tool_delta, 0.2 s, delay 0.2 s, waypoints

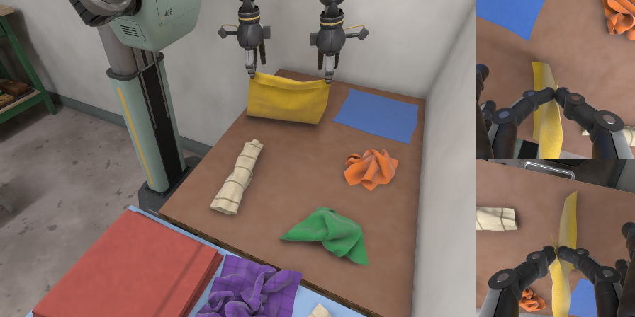R 38 420 818, 8 100 -3, 20 1 98, 0, tips 0 -8 145, 23 78 145, 0 9 146, -23 78 145. L 262 418 772, 15 99 -3, -19 0 -98, 0, tips 0 8 145, 23 -78 145, 0 -8 146, -23 -77 145. Base. Camera 1429, -1 70 71, 100 2 0

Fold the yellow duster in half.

R499459470500500496500t500518491i500501499m500475487r500501500 L499521464501503495500t500484492i500500500m500524487r500500500 B500500500
